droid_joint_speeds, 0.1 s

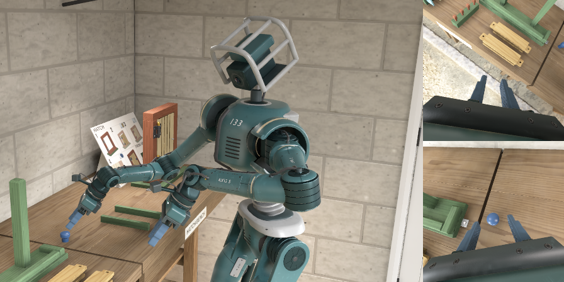R joints 35 26 -40 88 13 -74 -131, 604 -224 72, 61 -14 -78, -23 -97 0, 60. L joints 89 74 -99 134 56 -60 54, 427 238 200, 53 -16 -84, -27 -96 1, 30. Torso joints 445. Base. Camera 734 1452 804, -35 -90 -25, -94 35 4

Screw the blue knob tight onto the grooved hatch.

[-0.02, -0.09, -0.07, -0.28, -0.09, 0.24, 0.04, 0.46, 0.00, 0.00, 0.00, 0.01, 0.00, 0.00, 0.00, 0.73, 0.000, 0.000, 0.000, 0.00]
